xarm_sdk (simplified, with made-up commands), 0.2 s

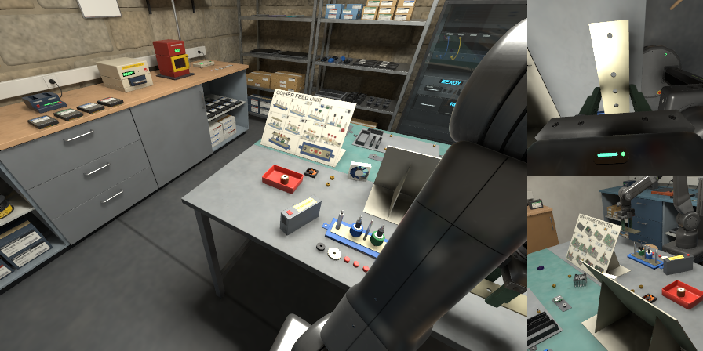R 378 -246 127, 0 0 -100, -100 -1 0, 52. Base. Camera -96 45 625, 67 42 -60, 53 -85 0
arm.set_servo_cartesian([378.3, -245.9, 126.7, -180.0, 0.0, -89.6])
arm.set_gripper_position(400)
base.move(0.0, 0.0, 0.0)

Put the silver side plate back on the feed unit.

arm.set_servo_cartesian([394.5, -199.0, 138.9, -180.1, 0.2, -89.6])
arm.set_gripper_position(321)
base.move(0.1, 0.2, 0.0)
